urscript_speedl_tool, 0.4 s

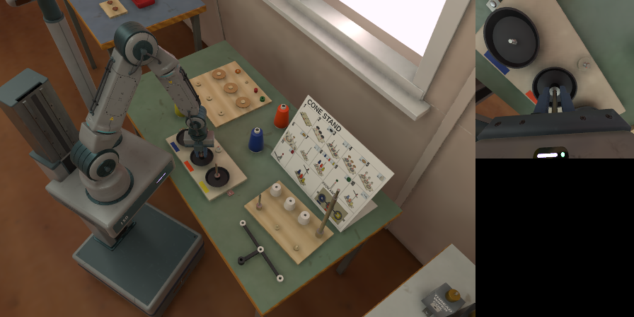R -148 1182 857, 0 100 1, 100 0 0, 20. Base. Camera 1236, 0 82 58, 100 0 0

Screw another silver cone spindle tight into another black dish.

speedl(in_tool([0.001, 0.000, -0.001, 0.00, 0.00, -0.07]), a=5)
rq_move(255)
set_base([0.000, 0.000, 0.000])
